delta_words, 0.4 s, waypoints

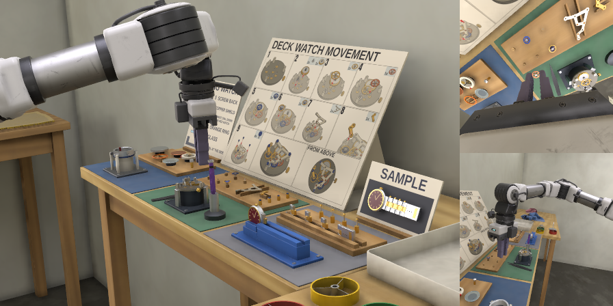R -73 377 1454, 1 100 1, 23 1 -97, 14. Base. Camera 1281, -1 25 97, 100 5 0

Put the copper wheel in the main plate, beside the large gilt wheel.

R left 16 up 10 near 89 tipaway 0 close 5
